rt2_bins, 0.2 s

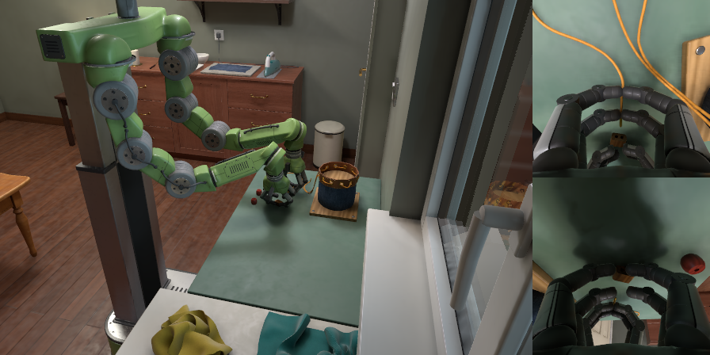R 483 106 818, 3 36 -93, -100 7 0, 12, tips 19 -14 131, 18 14 130, -18 14 131, -18 -14 131. L 512 206 818, 0 0 -100, 96 -28 0, 0, tips 18 7 131, 18 -5 131, -18 -7 131, -18 8 131. Base. Camera 758 -1137 1638, -22 84 -49, 97 25 0

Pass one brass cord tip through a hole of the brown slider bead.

0 127 127 128 128 128 121 231 128 128 128 128 128 128 128 128 128 128 128 128 133 125 127 128 129 113 255 128 128 128 128 128 128 128 128 128 128 128 128 128 128 128
